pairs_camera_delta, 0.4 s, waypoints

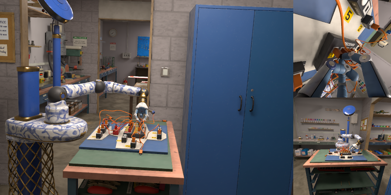R -39 165 1897, -7 79 -61, -1 -61 -79, 14, tips 0 28 101, 8 3 140, -7 3 140. Base. Camera 555, 4 -99 -15

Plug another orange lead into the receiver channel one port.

position x=+0 y=+3 z=+0 rotation rx=+0.1 ry=+0.0 rz=+0.1 grip=+9 thumb thumb_x=+0 thumb_y=+0 thumb_z=-1 index index_x=+6 index_y=+3 index_z=-1 middle middle_x=-6 middle_y=+4 middle_z=-1 | base forward=+0 left=+0 turn_left=+0.0
